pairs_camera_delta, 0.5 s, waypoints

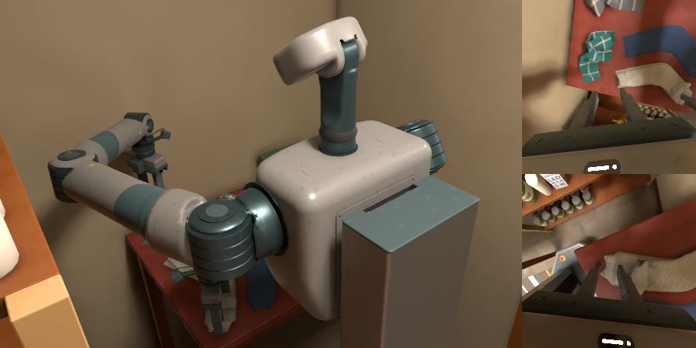R -114 405 1242, 8 86 50, -6 -50 87, 39. L -331 83 1437, 7 86 51, 83 23 -51, 52. Base. Camera 980, -7 -86 -50

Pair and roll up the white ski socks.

R: position x=+0 y=-4 z=+8 grip=-13 | L: position x=+0 y=+0 z=+0 | base forward=+0 left=+0 turn_left=+0.0
